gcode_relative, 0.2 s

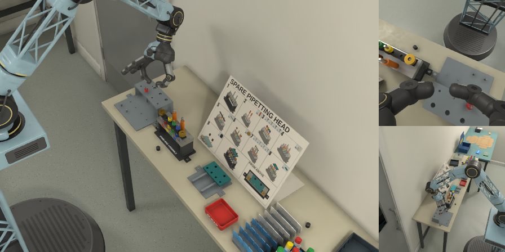R 643 -44 181, -46 -23 -85, -40 92 -4, 22, tips 0 -24 158, 30 124 157, 0 22 160, -30 125 156. Base. Camera -86 -1351 1509, 39 57 -72, 82 -57 0

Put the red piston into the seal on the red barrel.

G91 G1 X3.1 Y19.1 Z0.5 A2.4 B-6.4 C-4.1 S22.3
